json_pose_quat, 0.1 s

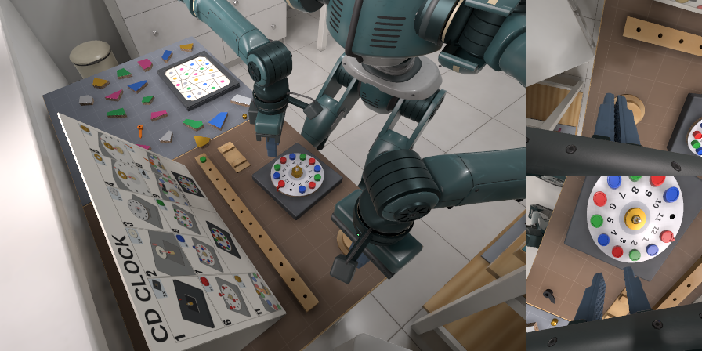R 412 1 832, 0 0 -100, 82 57 0, 25. L 509 289 858, 1 0 -100, -17 -99 0, 3. Base. Camera 719 321 1332, -38 -45 -81, -71 70 -6
{"right": {"position": [0.412, 0.001, 0.832], "rotation": [0.002, 0.463, 0.886, 0.000], "gripper": 0.025}, "left": {"position": [0.509, 0.289, 0.858], "rotation": [0.002, -0.996, 0.086, -0.005], "gripper": 0.003}, "base": [0.000, 0.000, 0.000]}

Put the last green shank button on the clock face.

{"right": {"position": [0.453, -0.046, 0.832], "rotation": [0.002, 0.424, 0.906, -0.002]}, "left": {"rotation": [0.002, -0.996, 0.086, -0.004], "gripper": 0.007}}
